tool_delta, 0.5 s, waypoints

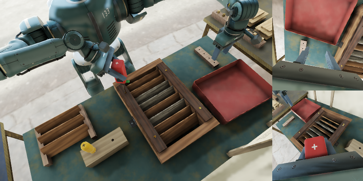R -88 494 362, 69 71 -11, -16 -1 -99, 42. L 327 555 482, 1 100 0, -86 1 -51, 56. Base. Camera 743, -7 87 49, 100 8 0

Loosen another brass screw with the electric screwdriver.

R493501509500499500490 L501500501500500500500 B500500500
